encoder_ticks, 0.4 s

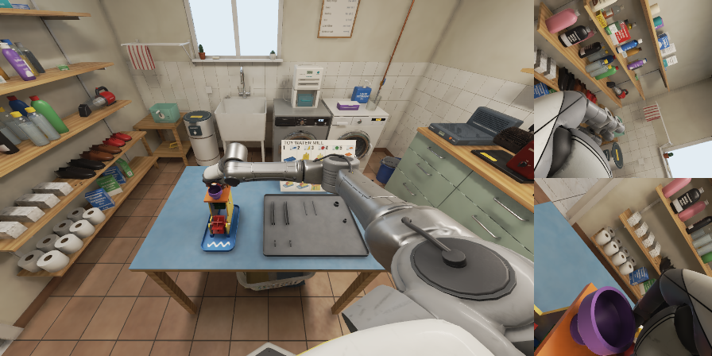R joints 59 41 -65 94 53 -49 -2, 738 -85 1031, 29 -13 -95, 43 90 1, 9, tips 16 32 133, 17 65 136, 7 48 68, -11 46 61. L joints 36 135 -53 135 -55 -30 -81, 508 353 1468, 69 -71 16, -72 -64 26, 104, tips 9 10 133, 25 -112 135, 6 -113 135, -11 -113 131. Torso joints 872. Base. Head -26 41. Camera 131 -35 1579, 68 -33 -65, -43 -90 0
2716,2515,1312,3121,2651,1495,2023,9,16,32,133,17,65,136,7,48,68,-11,46,61,2455,3581,1444,3585,1421,1708,1130,104,9,10,133,25,-112,135,6,-113,135,-11,-113,131,872,0,0,2048,1756,2511

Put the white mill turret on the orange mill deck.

2716,2515,1312,3120,2651,1495,2023,10,15,30,134,17,66,136,7,48,68,-11,46,61,2455,3581,1444,3585,1422,1709,1130,104,9,10,133,25,-112,135,6,-113,135,-11,-113,131,872,0,0,2048,1758,2512
